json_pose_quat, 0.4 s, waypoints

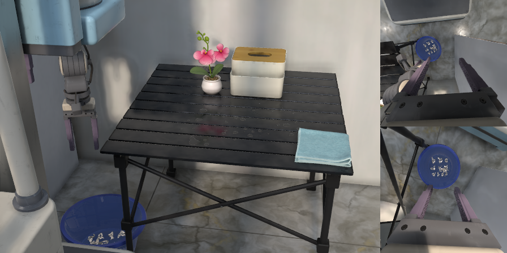R 572 -49 370, 0 0 -100, -26 97 0, 55. L 496 79 599, 0 0 -100, 0 100 0, 80. Camera -544 -572 1063, 87 17 -47, 19 -98 -1
{"right": {"position": [0.572, -0.049, 0.370], "rotation": [0.000, 0.130, -0.992, 0.000], "gripper": 0.055}, "left": {"position": [0.496, 0.079, 0.599], "rotation": [0.000, 0.000, -1.000, 0.000], "gripper": 0.080}}

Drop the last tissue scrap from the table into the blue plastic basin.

{"done": true}
